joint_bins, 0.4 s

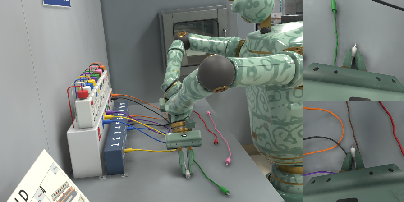R joints 120 36 -132 115 -129 103 -42, 445 -289 19, -2 -50 -86, -100 5 -1, 12. L joints 114 30 -125 112 -131 109 -44, 455 243 16, 0 50 -86, 100 0 0, 12. Torso joints 234. Base. Camera 561 1211 504, -2 -97 -25, -99 4 -9

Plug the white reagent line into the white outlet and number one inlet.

156 138 138 155 131 142 110 1 159 135 132 157 136 138 112 1 130 128 128 128
